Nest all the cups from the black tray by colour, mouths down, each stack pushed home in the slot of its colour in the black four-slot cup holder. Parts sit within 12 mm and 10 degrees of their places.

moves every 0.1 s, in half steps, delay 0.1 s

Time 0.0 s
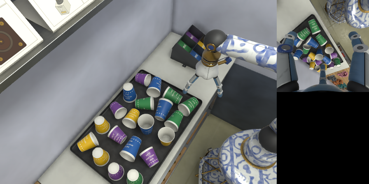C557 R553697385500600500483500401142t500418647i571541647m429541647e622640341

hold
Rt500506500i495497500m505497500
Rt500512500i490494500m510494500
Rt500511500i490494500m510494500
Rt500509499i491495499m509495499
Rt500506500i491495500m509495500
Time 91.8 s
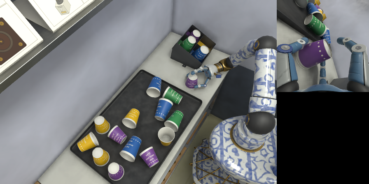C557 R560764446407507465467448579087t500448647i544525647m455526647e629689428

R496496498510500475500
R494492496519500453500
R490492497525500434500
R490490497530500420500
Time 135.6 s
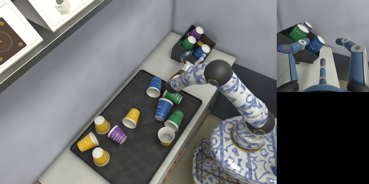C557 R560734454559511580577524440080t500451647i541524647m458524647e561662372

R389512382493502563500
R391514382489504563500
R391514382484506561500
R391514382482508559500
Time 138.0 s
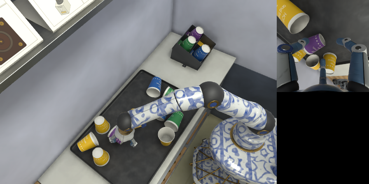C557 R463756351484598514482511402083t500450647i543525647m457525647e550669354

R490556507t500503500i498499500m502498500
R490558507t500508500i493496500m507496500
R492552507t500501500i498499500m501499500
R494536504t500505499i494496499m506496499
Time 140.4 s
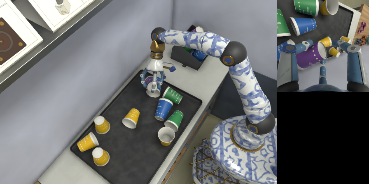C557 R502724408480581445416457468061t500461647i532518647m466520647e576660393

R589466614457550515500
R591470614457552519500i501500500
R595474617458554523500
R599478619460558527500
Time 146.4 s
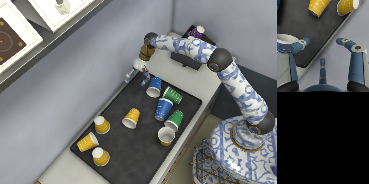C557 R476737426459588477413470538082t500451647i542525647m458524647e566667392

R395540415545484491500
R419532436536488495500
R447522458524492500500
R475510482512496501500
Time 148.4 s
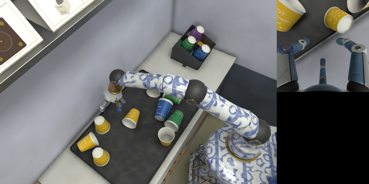C557 R442747393468595505407468515082t500451647i542525647m458524647e537678361

B520543501
B514530501
B507516501
hold
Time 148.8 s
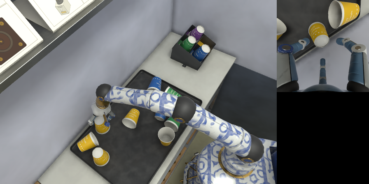C557 R430747376468595505406468515082t500451647i542525647m458524647e526678345

hold
hold
hold
hold
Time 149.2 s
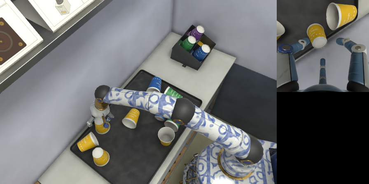C557 R430747375468595505407468515082t500451647i542525647m458524647e525678343

R500512504
R498526506500502500500
R498538506
R498542504t500503500i498499500m502499500
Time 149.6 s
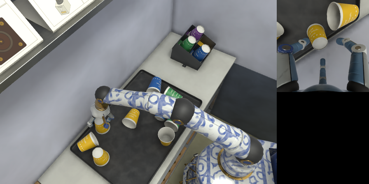C557 R430750376468595505407468515082t500451647i542525647m458524647e525679344

R498544502t500508500i493496500m507496500
R500540502t500512500i490494500m510494500
R502528500t500507500i493496500m507496500
R500518500t500504499i495497499m506497499
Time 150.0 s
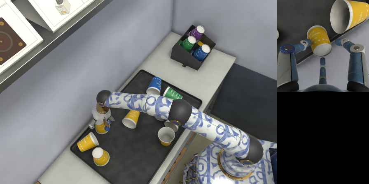C557 R429759377468595505407468516068t500458647i537521647m463521647e523681344

R500508500t500502500i498499500m502499500
Rt500502500m502499500
Rt500505499i494497499m506497498
Rt500508498i490494497m511494497
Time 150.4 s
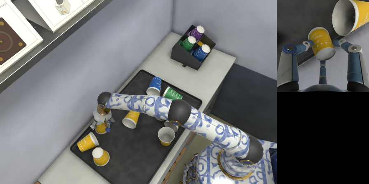C557 R429761377468595505407468516060t500462647i533519646m467519647e523682345

Rt500509498i489493497m512493497
Rm511494497
R500500498m510494497
R498500496i490495497
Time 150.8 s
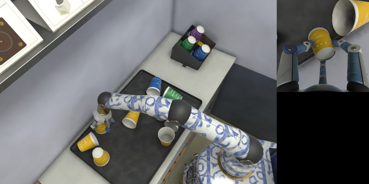C557 R430761377468595505407468516056t500464646i532518646m469518646e523682345

Rt500507498
Ri491496498m508495498
Rt500506498
Ri492496498
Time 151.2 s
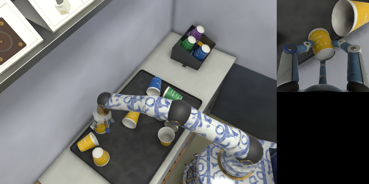C557 R429761376468595505407468516054t500465646i531518646m470517646e523682344

R500488500t500505499i494496499m507496499
R500470500t500504499m506497499
R508452505500502502500i495497499
R521442514500504502500t500502500i495498499m505498499
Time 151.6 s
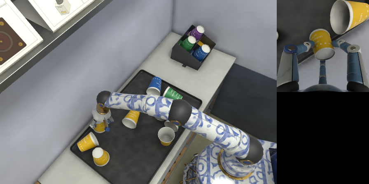C557 R429757376468595505407467516053t500466646i530517646m470517646e523681344

R544430531498510500500i496499499m504499499
R570420549496516500500t500501500
R589414562494520502500i497500499m503499499
R599410567494522502500t500500499i499500500m502500500
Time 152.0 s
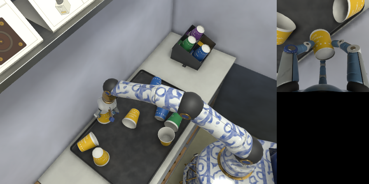C557 R440742384467594507409466524054t500465646i530517646m470517646e532671345

R603408571494522500500m501500500
R606410572494522500500m502499500
R606414574494524502500t500502500i496498499m504498499
R608416576496524502500
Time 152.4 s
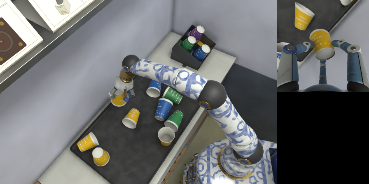C557 R462723399466594509415465540055t500465645i531518646m469518647e548657347

R612420576496524502500t500504500i494497499m506497499
R612426578494526502500
R616432580494526504500
R618438581496526504500t500502500i496499499m504498499
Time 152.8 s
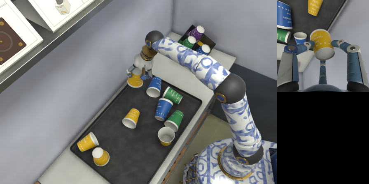C557 R485706415465593512425464556053t500466646i530517646m470517647e561651348

R620448583496526504500t500501500i497500499m503499499
R623458585496526504500i498500499m502500499
R625468585496526504500t500500499i499500500
R625478585498528506500t500499500m501500500
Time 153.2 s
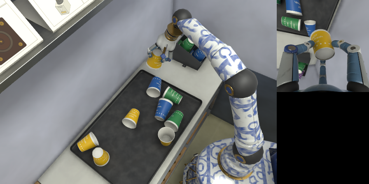C557 R508697431464592515436463568054t500466646i530518646m470518647e570648351

R625492587498528506500i499500500
R627504587498528506500t500503500i496498499m504497499
R627516585500528506500t500504499i495497498m505497498
R624524583500526506500t500504499i496497499m505497499
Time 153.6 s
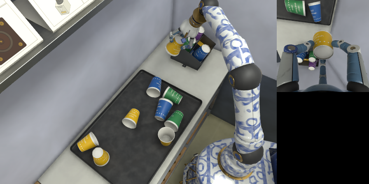C557 R538695452463590522455462581053t500466646i530518646m470517646e576650358

R623534585500526506500t500503500i497498500m503498500
R620544583500526506500t500502500i498499500m502499500
R620550581502526506500t500501500i499500500
R620554579504526506500m501500500
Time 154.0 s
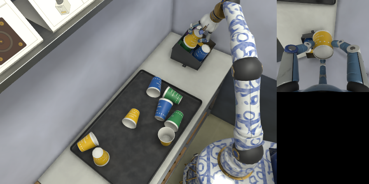C557 R564702470463589528473461588052t500466647i530517646m471517647e582656370

R616560580504526506500i499500500
R612564580504524506500t500501500i499500500
R602566575502522506500t500500499
R585566566502520506500t500499500m501500500
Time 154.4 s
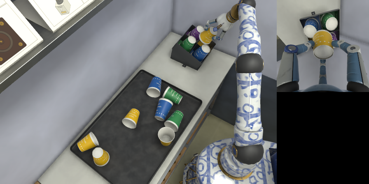C557 R589715487465586536491459591053t500466647i530518647m470517647e591666383

R552568550504514504500
R515572537i500499500
R488566525502504500500t500501500
R481554517502502500500m500500499
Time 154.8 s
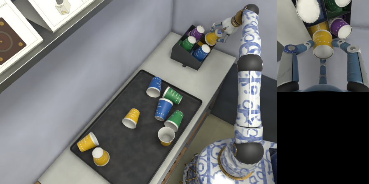C557 R598730497466585540500458591054t500465647i531518647m470518647e598678393

R487534509
hold
R496502500i499500500
hold
